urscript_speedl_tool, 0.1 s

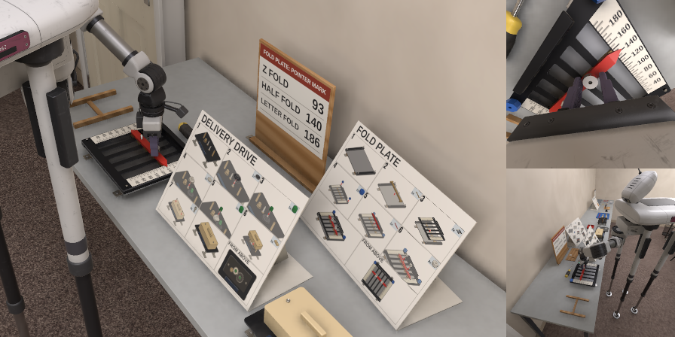R -242 1067 1499, 0 100 0, 6 0 -100, 32. Base. Camera 1909, 2 60 80, 100 -3 0

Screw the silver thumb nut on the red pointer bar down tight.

speedl(in_tool([0.000, 0.000, 0.000, -0.01, 0.01, -2.09]), a=5)
rq_move(181)
set_base([0.000, 0.000, 0.00])
